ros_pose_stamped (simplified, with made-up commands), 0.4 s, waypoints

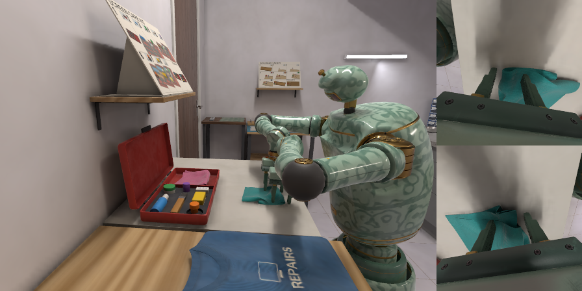R 404 -9 15, 5 13 -99, -100 -1 -5, 55. L 387 86 15, 6 -15 -99, 100 1 5, 47. Base. Camera 533 934 427, 10 -96 -24, -99 -10 1
right_pose: {position: {x: 0.4042, y: -0.0086, z: 0.0151}, orientation: {x: -0.710, y: 0.700, z: 0.028, w: 0.066}}
right_gripper: {position: 0.0548}
left_pose: {position: {x: 0.3869, y: 0.0865, z: 0.0150}, orientation: {x: 0.704, y: 0.706, z: -0.032, w: 0.071}}
left_gripper: {position: 0.0473}
base: {forward: 0.0000, left: 0.0000, turn_left: 0.000}

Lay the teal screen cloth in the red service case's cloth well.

right_pose: {position: {x: 0.4046, y: -0.0089, z: 0.0119}, orientation: {x: -0.707, y: 0.703, z: 0.032, w: 0.070}}
right_gripper: {position: 0.0489}
left_pose: {position: {x: 0.3869, y: 0.0865, z: 0.0130}, orientation: {x: 0.705, y: 0.704, z: -0.032, w: 0.075}}
left_gripper: {position: 0.0413}
base: {forward: -0.0001, left: 0.0000, turn_left: 0.000}
